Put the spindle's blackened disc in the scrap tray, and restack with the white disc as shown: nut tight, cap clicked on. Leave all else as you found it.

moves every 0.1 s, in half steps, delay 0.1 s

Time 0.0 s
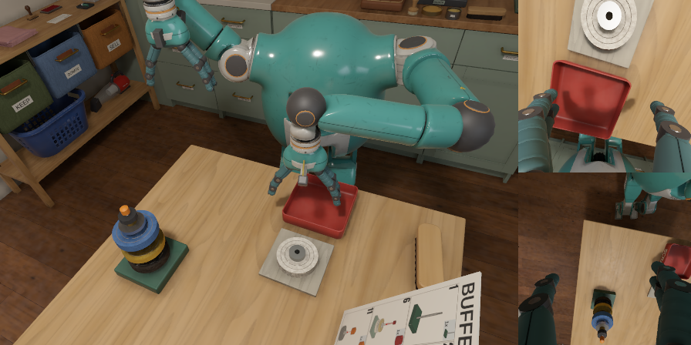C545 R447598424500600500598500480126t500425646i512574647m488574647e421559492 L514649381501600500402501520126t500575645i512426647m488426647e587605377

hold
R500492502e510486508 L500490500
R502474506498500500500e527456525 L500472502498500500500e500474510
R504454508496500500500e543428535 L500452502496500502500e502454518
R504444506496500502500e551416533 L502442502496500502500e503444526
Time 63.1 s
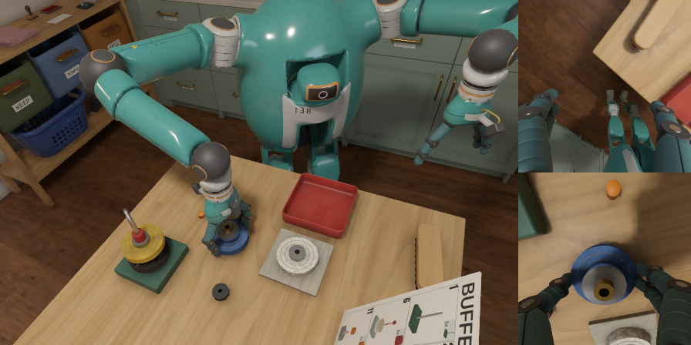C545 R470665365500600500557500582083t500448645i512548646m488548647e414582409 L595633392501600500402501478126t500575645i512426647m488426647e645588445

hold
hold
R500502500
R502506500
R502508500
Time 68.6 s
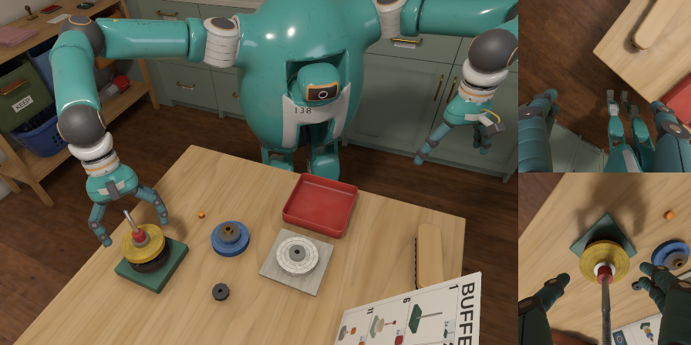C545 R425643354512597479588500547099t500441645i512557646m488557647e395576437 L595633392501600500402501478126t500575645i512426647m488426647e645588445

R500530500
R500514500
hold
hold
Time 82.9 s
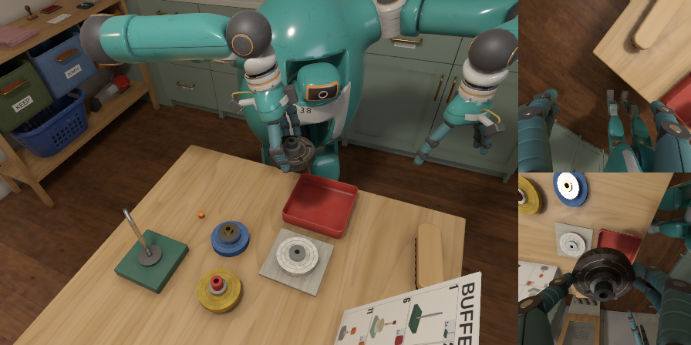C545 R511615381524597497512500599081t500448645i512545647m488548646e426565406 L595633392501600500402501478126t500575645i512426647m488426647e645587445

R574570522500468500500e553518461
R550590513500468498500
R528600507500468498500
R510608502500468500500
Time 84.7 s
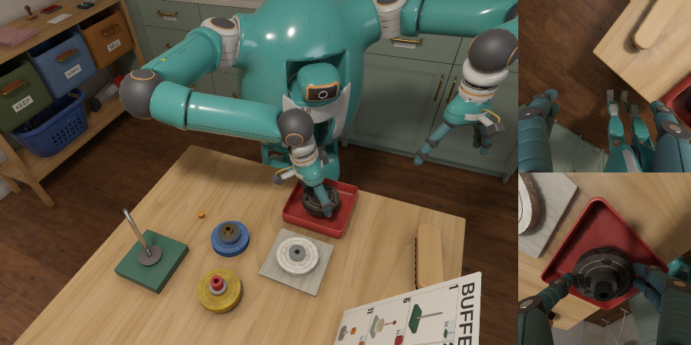C545 R523661386523597509467500594081t500448645i512545647m488548646e438587394 L595633392501600500402501478126t500575645i512426647m488426647e645588445

R500522500
R500508500
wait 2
R500502500
R500506500
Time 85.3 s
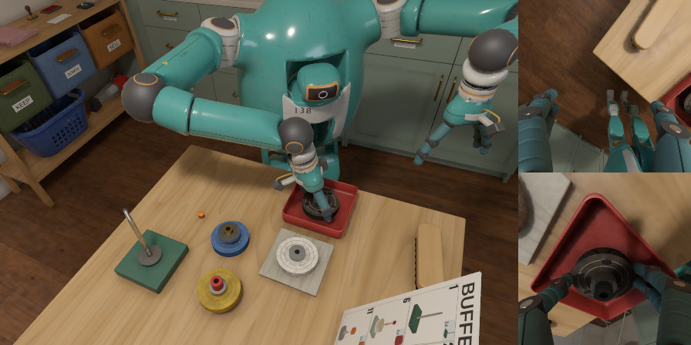C545 R523664386523597508467500594081t500448645i512545647m488548646e438588394 L595633392501600500402501478126t500575645i512426647m488426647e645588445

R500508500
R500508500
R500508500
R500510500
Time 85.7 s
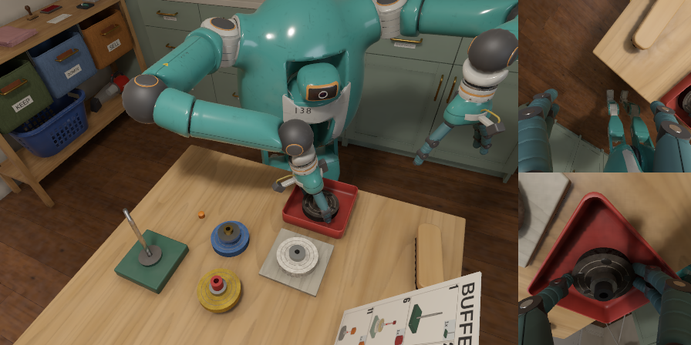C545 R523665386523597508467500594081t500448645i512545646m488548646e438589394 L595633392501600500402501478126t500575645i512426647m488426647e645588445

R500500500
hold
R500500500
hold
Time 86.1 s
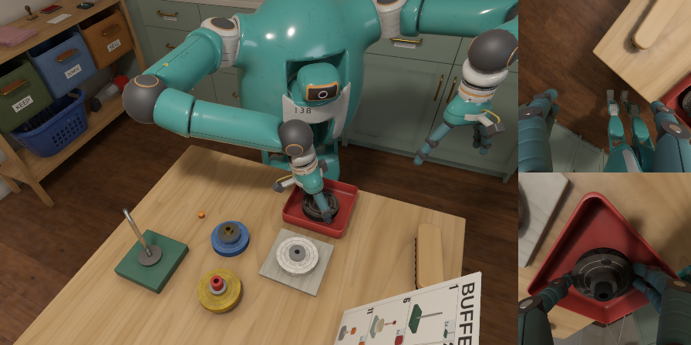C545 R523665386523597508467500594081t500448645i512545646m488547646e438589394 L595634392501600500402501478126t500575645i512426647m488426647e645588445

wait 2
Rt500503500i500498500m500497500
Rt500501500i500499500m500499500
Rt500499500i500501500m500501500
Rt500497500i500503500m500503500
R500496500t500496500i500504500m500504500
R500494500500500502500t500493500i500510500m500507500
R502488500498500508500t500497500
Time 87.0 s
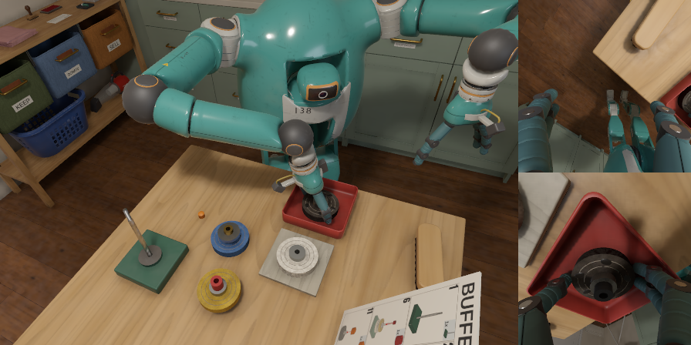C545 R523665386523597508467500594088t500444645i512548646m488551646e438589394 L595633392501600500402501478126t500575645i512426647m488426647e645588445

R506482500496500514500
R510474500492500520500m500502500
R510470500491500526500
R510472500491500524500t500501500
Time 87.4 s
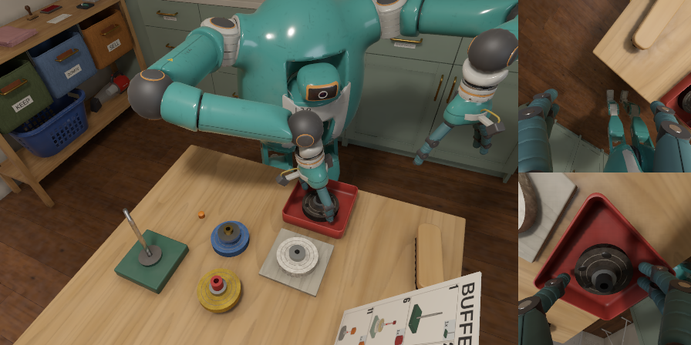C545 R524660386511599504467500594097t500442645i512556646m488556646e447583392 L595633392501600500402501478126t500575645i512426647m488426647e645588445

R508478500494500518500
R502488502496500510500
hold
R500500500
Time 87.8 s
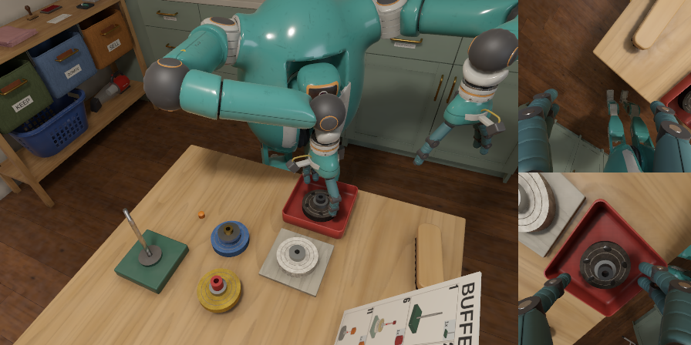C545 R525656386500600500467500594096t500443645i512556646m488556646e452580391 L595633392501600500402501478126t500575645i512426647m488426647e645588445

hold
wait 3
Rt500509500i500491500m500491500
R500502500t500512500i500488500m500487500
Ri500488500m500487500
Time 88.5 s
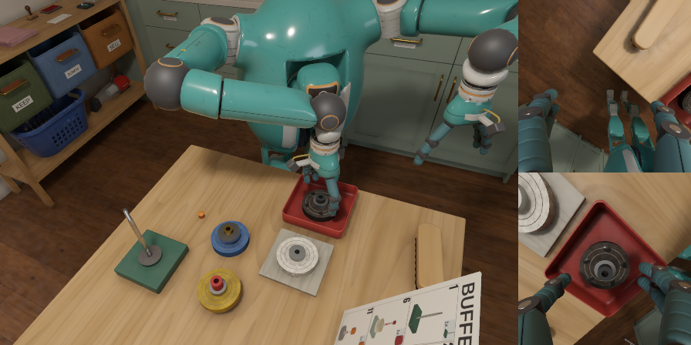C545 R525656386500600500467500594088t500447645i512552646m488552646e452580391 L595633392501600500402501478126t500575645i512426647m488426647e645588445

Rt500507500i500488500m500488500
Ri500488500m500488500
Rt500504500i500488500m500488500
Rt500506500i500488500m500488500
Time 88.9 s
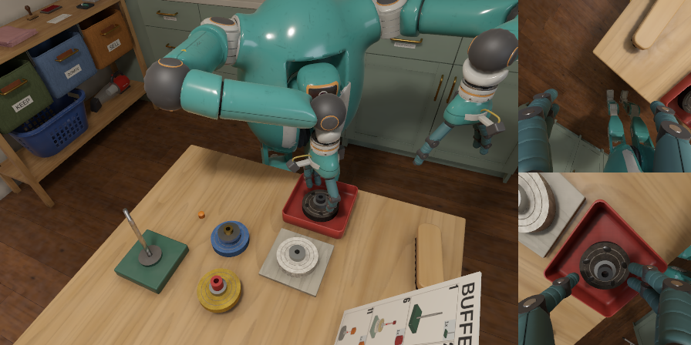C545 R525657386500600500467500594064t500456645i512537646m488537646e452580391 L595633392501600500402501478126t500575645i512426647m488426647e645588445

Rt500512500i500488500m500488500
Rt500512500i500494500m500495500
Rt500512500i500495500m500495500
Rt500505500i500499500m500499500
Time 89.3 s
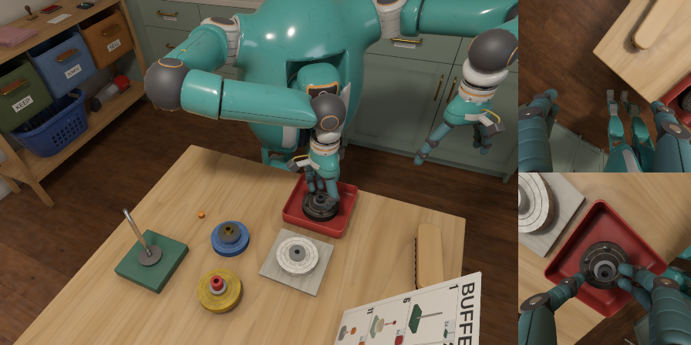C545 R525657386500600500467500594041t500468645i512526647m488526646e452580391 L595633392501600500402501478126t500575645i512426647m488426647e645588445

Ri500496499m500495499
Rt500502500i500498500m500498500
Rt500504500i500498500
Rt500504500
Rt500501500m500499500
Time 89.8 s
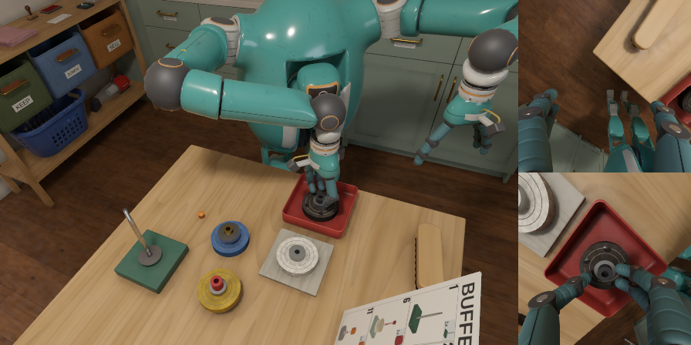C545 R525657386500600500467500594030t500475645i512522646m488522646e452580391 L595633392501600500402501478126t500575645i512426647m488426647e645588445

Rt500503499i500496499m500496499
Rt500501500i500499500m500499500
Rt500504499i500497499m500498499
Rt500500501i500502501m500502501
R500502500
Rt500499501i500502501
Rm500501500
R500502498
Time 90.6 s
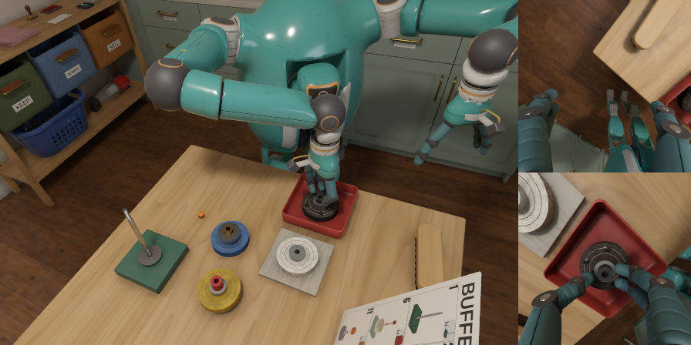C545 R525657386500600500467500594029t500476646i512522647m488522647e452581391 L595633392501600500402501478126t500575645i512426647m488426647e645588445

hold
R502504500
R502504500
R500506500
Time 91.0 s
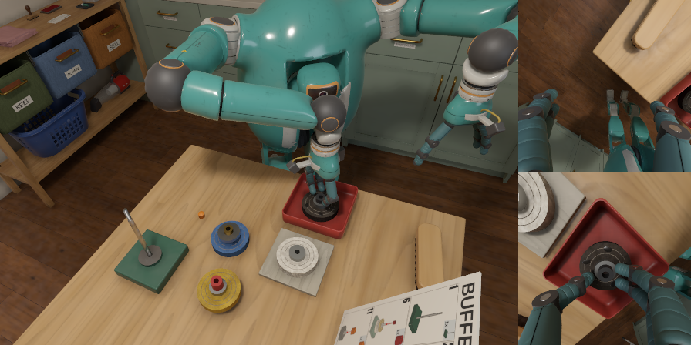C545 R525658386500600500467500594029t500476646i512522647m488522647e452581391 L595633392501600500402501478126t500575645i512426647m488426647e645588445

R500506500
R500506500
R500504500
hold
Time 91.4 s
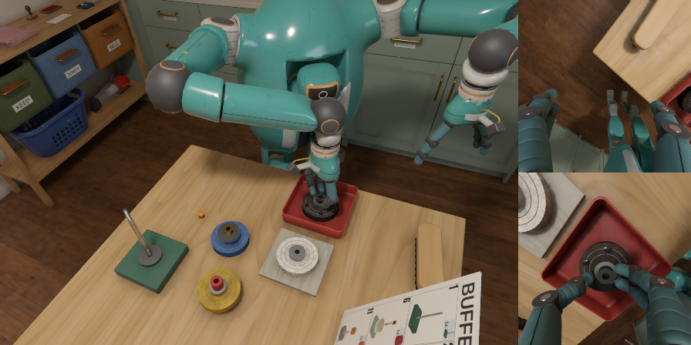C545 R525659386500600500467500594029t500476646i512522647m488522647e453582391 L595633392501600500402501478126t500575645i512426647m488426647e645588445

hold
Rt500504500i500495500m500496500
Rt500508500i500493500m500493500
Rt500504499i500497499m500497499
Rt500503500i500497500m500497500
Ri500499500m500495500
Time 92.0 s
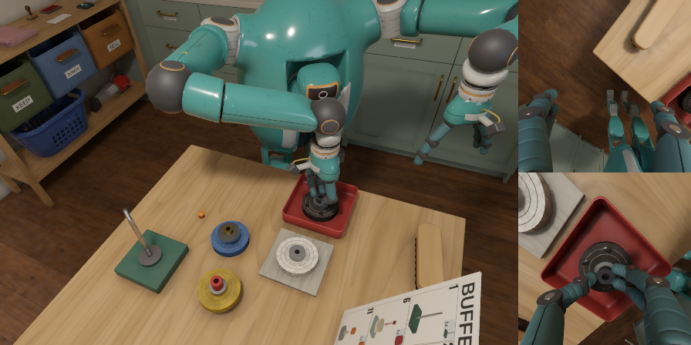C545 R525659386500600500467500594019t500482645i512518647m488518646e453582391 L595633392501600500402501478126t500575645i512426647m488426647e645588445

Rt500499500i500500501m500496500
Rt500499500m500495500
Rt500504499i500497499m500500499
R500500500502498500500m500500499
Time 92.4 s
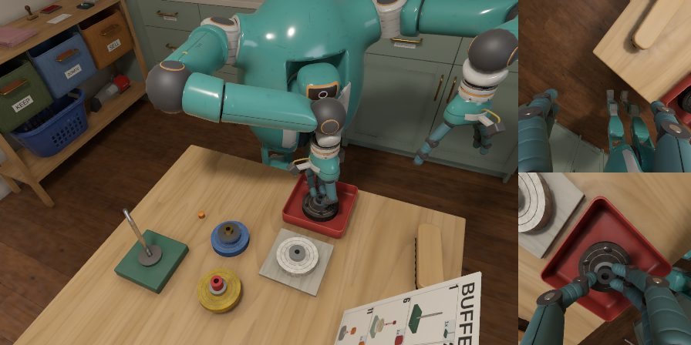C545 R525659386500600500467500594018t500481646i512518647m488514646e453582391 L595633392501600500402501478126t500575645i512426647m488426647e645588445

Ri500496499
Rm500498500
Rt500503499i500496499
Rt500504498i500495498m500497499
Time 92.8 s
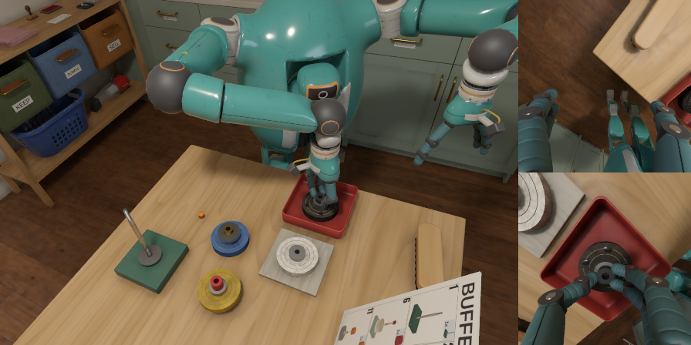C545 R525659386500600501466499594016t500483645i512517647m488514646e453582391 L595633392501600500402501478126t500575645i512426647m488426647e645588445

Rt500504499
Rt500505499m500497499
R500496500
R498476498500506500500
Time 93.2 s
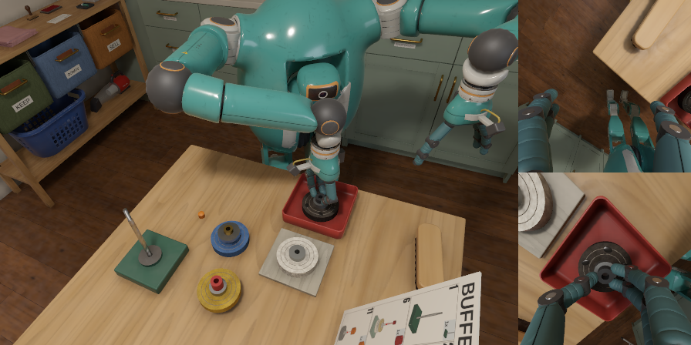C545 R525659386500600501466499594015t500483645i512517647m488514646e453582391 L595633392501600500402501478126t500575645i512426647m488426647e645588445

R496454492500514500500t500505498
R487454474500524500500i500495498
R479468454500532500500
R471484439500536502500t500505498
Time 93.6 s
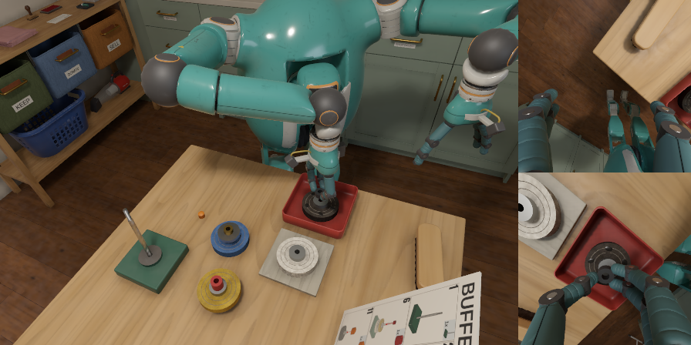C545 R523651382500600501479499598015t500484645i512517647m488514646e450578392 L595633392501600500402501478126t500575645i512426647m488426647e645588445

R469494435500536502500i500494499m500497499
R467500435500534500500
R467502435500534500500
R469502435500536500500t500506498i500494498
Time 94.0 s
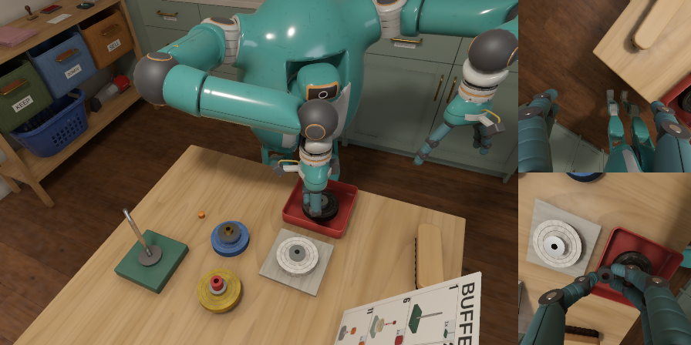C545 R516649368500600501506499600015t500484645i512517647m488514646e447579393 L595633392501600500402501478126t500575645i512426647m488426647e645588445

R470502433500536500500
R470502433498536500500m500496499
R471508439498534502500
R479522460500528502500e508508496
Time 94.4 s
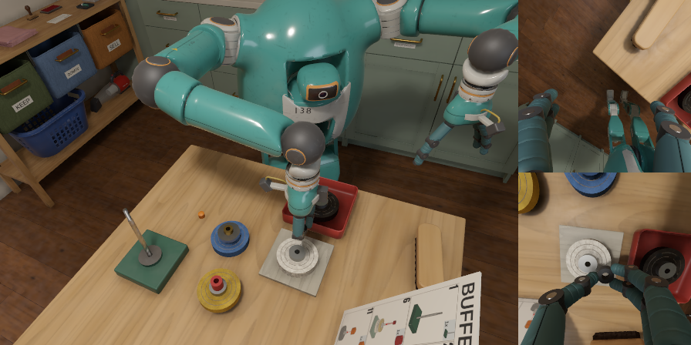C545 R509650353500600501533499595014t500484645i512517647m488513646e447581392 L595633392501600500402501478126t500575645i512426647m488426647e645588445

R489534478500520500500e506510496
R496524490498510500500
hold
hold
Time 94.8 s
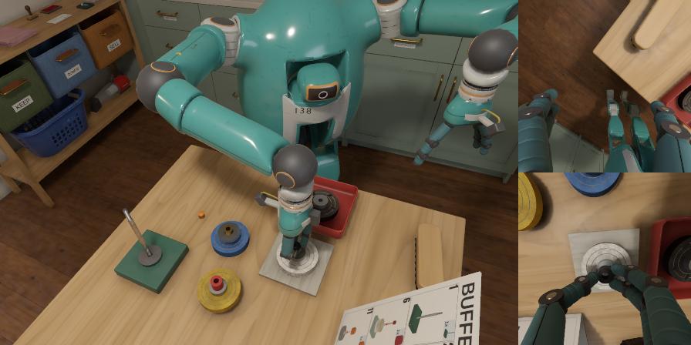C545 R507655349500600501544500590014t500484645i512517647m488513646e448582392 L595633392501600500402501478126t500575645i512426647m488426647e645588445

hold
R500500500
hold
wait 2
R504502502
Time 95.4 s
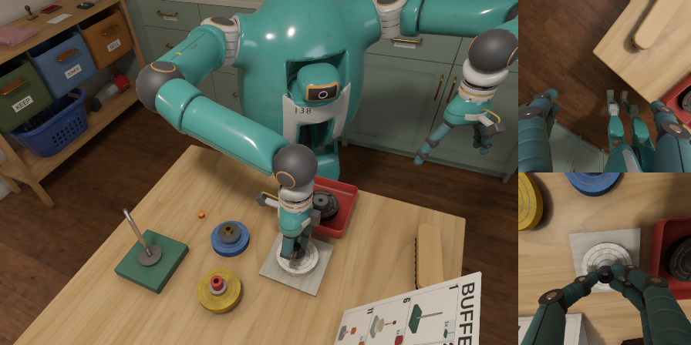C545 R507655349500600500544500590014t500484645i512517647m488513646e448582392 L595633392501600500402501478126t500575645i512426647m488426647e645588445

R506506502
R504508502
R502510500
R500510500
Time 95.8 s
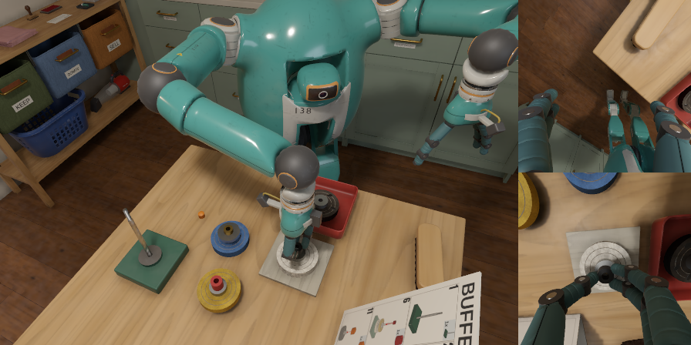C545 R508656349500600500544500590014t500484645i512517647m488513646e448583392 L595633392501600500402501478126t500575645i512426647m488426647e645588445

R500510500
R500510500
R500510500
R500500500
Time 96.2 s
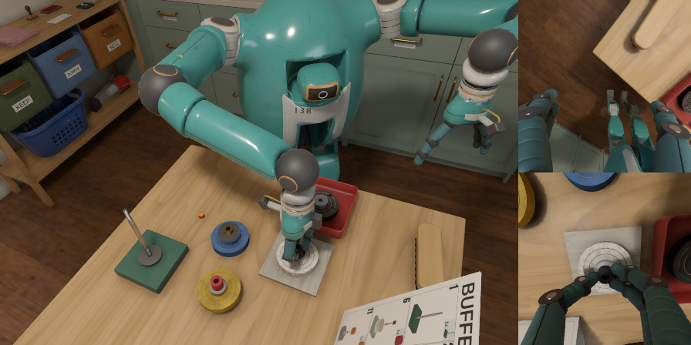C545 R508658349500600500544500590014t500484645i512517647m488513646e448584391 L595633392501600500402501478126t500575645i512426647m488426647e645588445

hold
hold
hold
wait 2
Rt500505498i500495498m500498499
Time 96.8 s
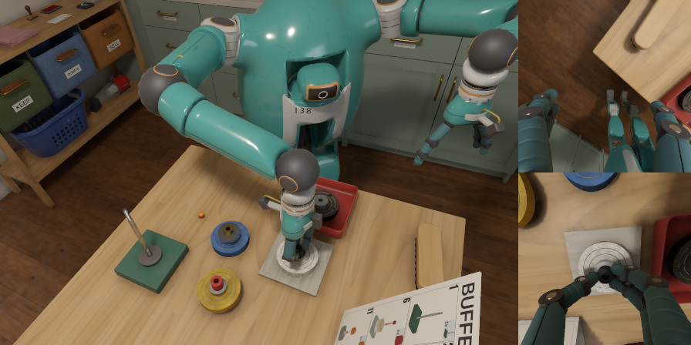C545 R508658349500600500544500590017t500482646i512518647m488514646e448584391 L595633392501600500402501478126t500575645i512426647m488426647e645588445

Rt500502500i500498500m500499500
Rt500499500i500501500m500501500
Rt500498500i500502500m500502500
Rt500497500i500503500m500503500
R498500500500498498500t500496500i500504500m500505500
R496498502496500492500t500488500i500511500m500513500
R494496504492502486500t500481500i500519500m500521501
R492496504490502480500t500475500i500524500m500526501
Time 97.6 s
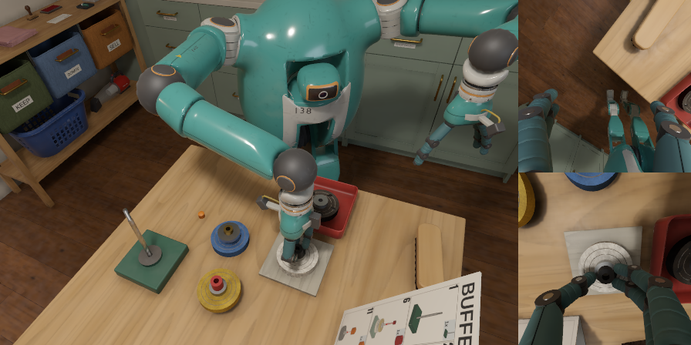C545 R507658349504600498544500590032t500474646i512525647m488522646e444583393 L595633392501600500402501478126t500575645i512426647m488426647e645588445

R492496506489500476500t500473500i500527500m500528500
R492496506490500480500t500478499i500522499m500523499
R494496504492500484500t500487499
R498498502i500506499
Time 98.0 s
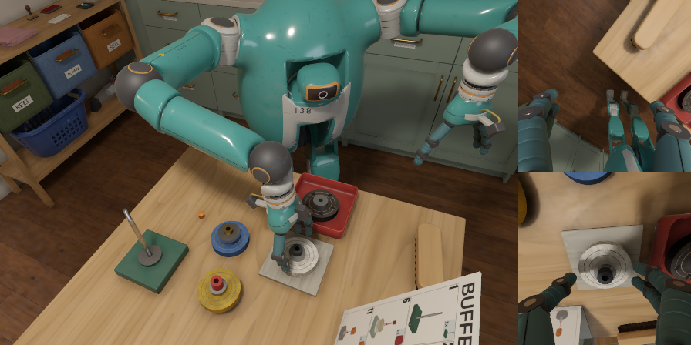C545 R506657350519598491544500590091t500445646i512554647m488553647e433584397 L595633392501600500402501478126t500575645i512426647m488426647e645588445

Rt500498500
hold
hold
hold
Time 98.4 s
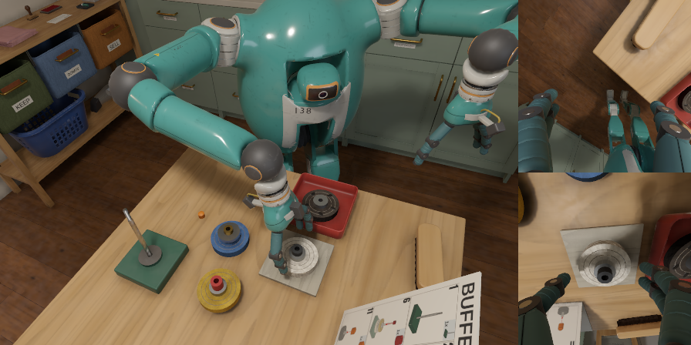C545 R506656351521597490544500590099t500441645i512557647m488557646e433584397 L595633392501600500402501478126t500575645i512426647m488426647e645588445

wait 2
R500520502
R500536502
R500536502
R500524500
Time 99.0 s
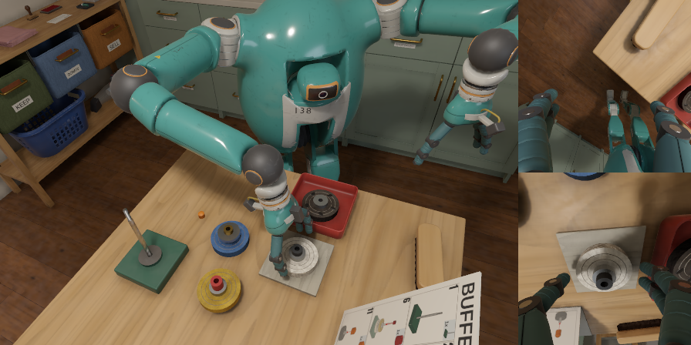C545 R506661351521597490544500590099t500441645i512557647m488557646e433586396 L595633392501600500402501478126t500575645i512426647m488426647e645588445

hold
R500504500
hold
hold
Rt500506500i500496500m500495500
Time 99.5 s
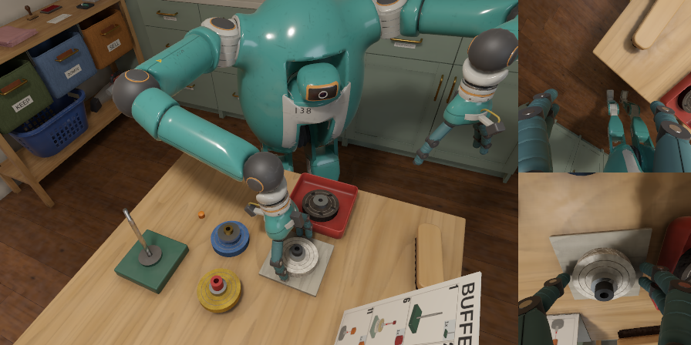C545 R506664351521597490544500590099t500441645i512557647m488557646e433587396 L595633392501600500402501478126t500575645i512426647m488426647e645588445

Rt500514500i500488500m500487500
Ri500488500
Rt500505500i500488500m500489500
Rt500497500i500501500m500498500
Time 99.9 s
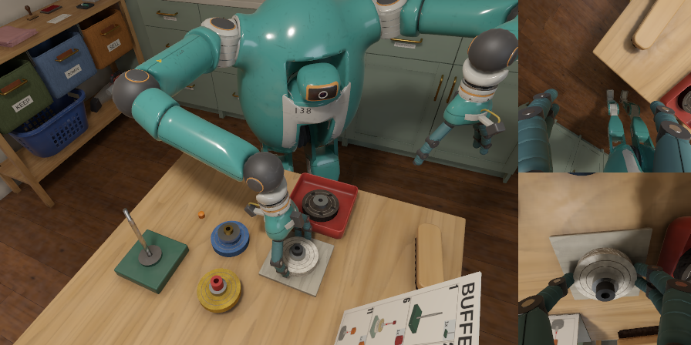C545 R506664351521597490544500590082t500449645i512547646m488550646e433587396 L595633392501600500402501478126t500575645i512426647m488426647e645588445

R500500500500498498500t500501501i500501501m500496501
Ri500503501m500498501
R500500500500500500500t500508500i500496500m500494500
R500500500
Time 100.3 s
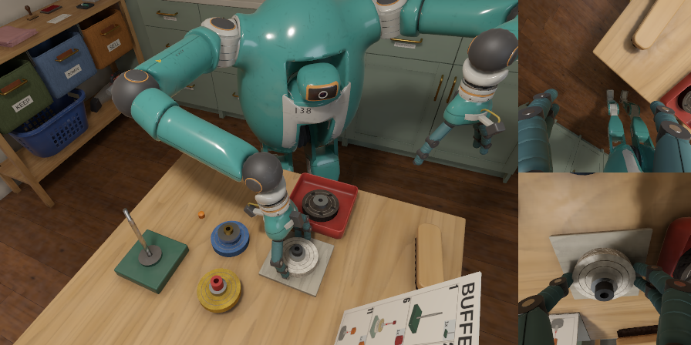C545 R506664351522597490544500590082t500449646i512547647m488549647e433587396 L595633392501600500402501478126t500575645i512426647m488426647e645588445

Rt500506500
R500494500m500493500
R500466500500504500500
R500432500500508500500
R500406500500512500500
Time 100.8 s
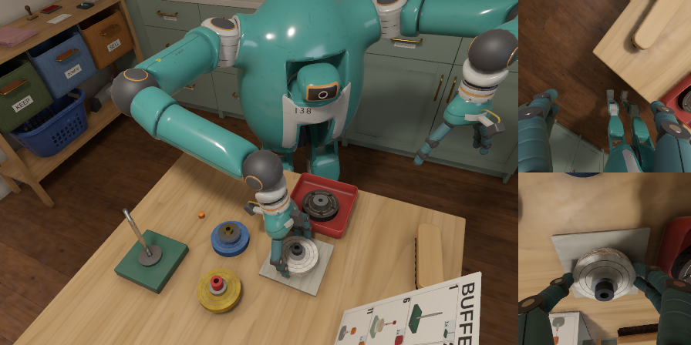C545 R506659351521597489545500589082t500449646i512546647m488549647e432584397 L595633392501600500402501478126t500575645i512426647m488426647e645588445

R500394502500514500500
R500388502500516500500e500446514
R496390502500516500500e502446516
R482394500500516500500e494452520
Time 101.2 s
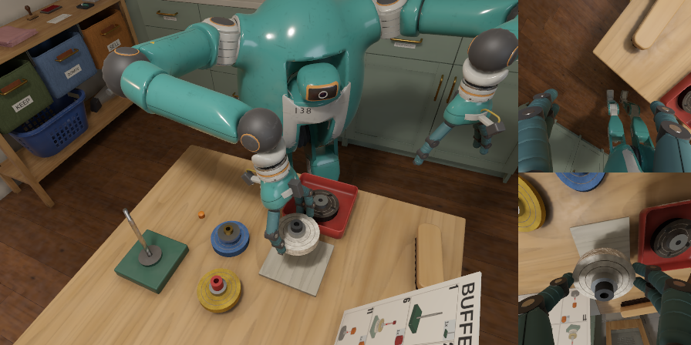C545 R506636351520597487555500583082t500449646i512546647m488549647e431573400 L595633392501600500402501478126t500575645i512426647m488426647e645588445

R464400501502516500500
R438416503502518500500
R418436504500516500500
R402462504500516500500
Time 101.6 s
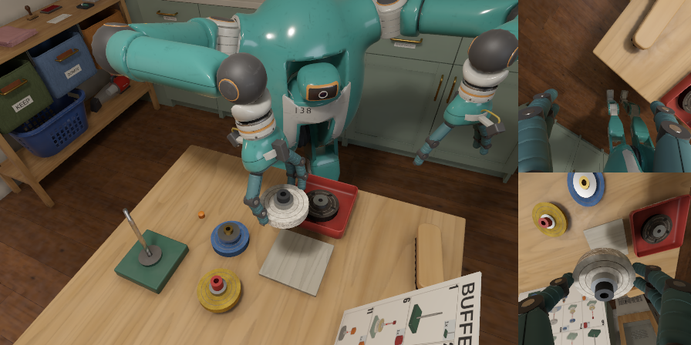C545 R495615351518597484565500576082t500449646i512546647m488549647e424566407 L595633392501600500402501478126t500575645i512426647m488426647e645588445

R392482504500516500500
R390494503500516500500
R388500503500516500500
R390502503500518502500
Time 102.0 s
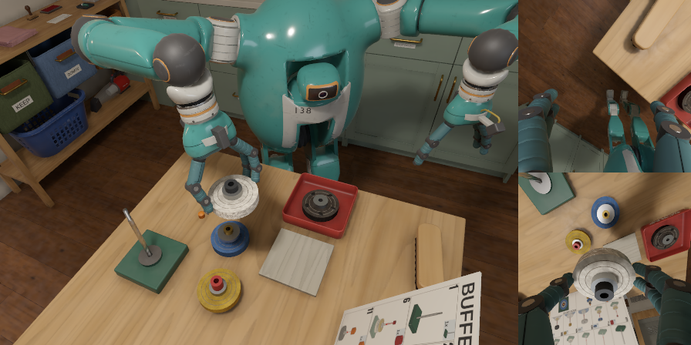C545 R472612352517597482574499567082t500449646i512546647m488549647e411568418 L595633392501600500402501478126t500575645i512426647m488426647e645588445

R390500503500518502500
R390500505500516500500
R390500505500516500500
R390500503500516500500
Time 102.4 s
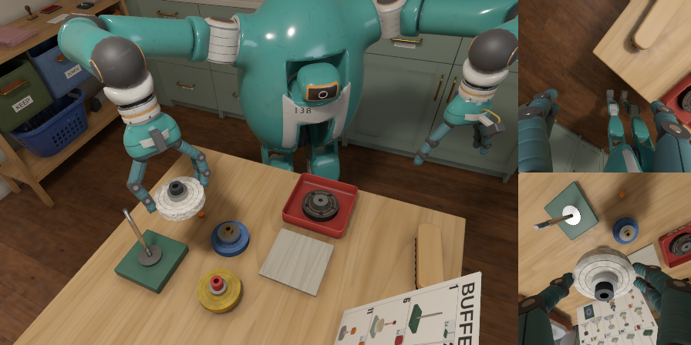C545 R448612353514597480582500557082t500449646i512546647m488549647e401570430 L595633392501600500402501478126t500575645i512426647m488426647e645588445

R394500502500516500500
R416514502500514502500
R444524503500510502500
R472518501
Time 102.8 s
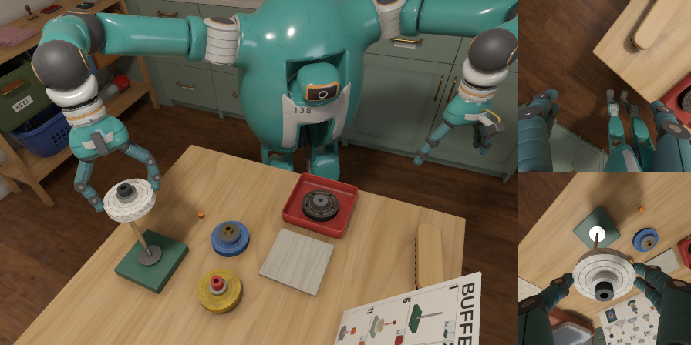C545 R427614354512597479588500548082t500449646i512546647m488549647e397571437 L595633392501600500402501478126t500575645i512426647m488426647e645588445

R492504500500502500500
hold
hold
hold
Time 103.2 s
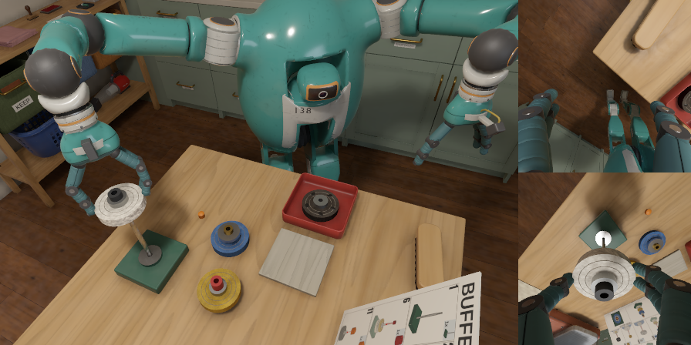C545 R425616354512597479589500546082t500449646i512546647m488549647e396571437 L595633392501600500402501478126t500575645i512426647m488426647e645588445

hold
R500500500
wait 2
R500502500
R500506500
R500510500
R500510500
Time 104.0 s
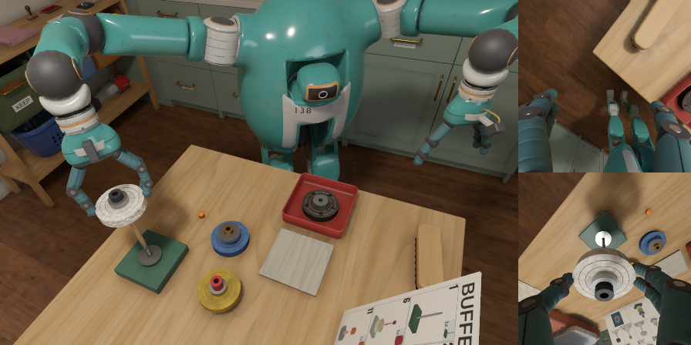C545 R425617354512597479589500547082t500449646i512546647m488549647e396572437 L595633392501600500402501478126t500575645i512426647m488426647e645588445

R500510500
R500510500
R500510500
R500510502
